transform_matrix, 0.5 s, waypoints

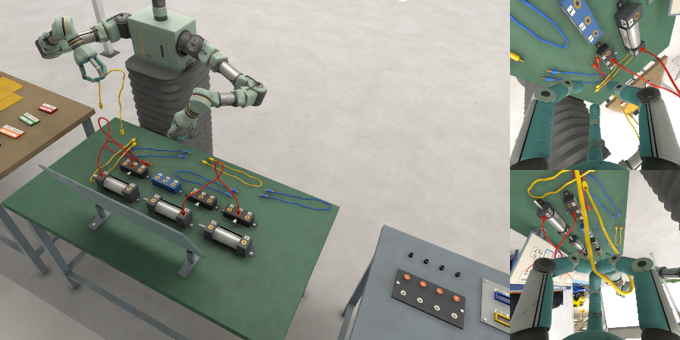R 424 -25 391, 5 61 -79, -68 60 42, 8, tips 0 -13 132, 10 5 132, -10 6 132. L 430 333 241, 18 -51 -84, 96 -10 27, 41, tips 0 28 146, 25 -14 147, -25 -15 146. Base. Camera 1342 1115 1234, -64 -28 -71, -45 89 6
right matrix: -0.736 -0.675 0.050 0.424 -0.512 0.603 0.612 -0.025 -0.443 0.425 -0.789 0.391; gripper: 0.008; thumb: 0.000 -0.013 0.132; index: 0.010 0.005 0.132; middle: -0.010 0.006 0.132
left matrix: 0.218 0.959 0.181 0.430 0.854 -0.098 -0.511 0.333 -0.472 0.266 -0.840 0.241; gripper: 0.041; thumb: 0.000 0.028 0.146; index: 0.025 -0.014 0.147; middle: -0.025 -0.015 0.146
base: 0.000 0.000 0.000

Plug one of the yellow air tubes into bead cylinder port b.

right matrix: -0.892 -0.448 0.054 0.414 -0.284 0.652 0.703 0.062 -0.350 0.612 -0.709 0.385; gripper: 0.000; thumb: 0.000 -0.009 0.130; index: 0.005 0.003 0.129; middle: -0.005 0.003 0.129
left matrix: 0.218 0.959 0.181 0.430 0.854 -0.098 -0.511 0.334 -0.473 0.267 -0.840 0.241; gripper: 0.040; index: 0.024 -0.014 0.147
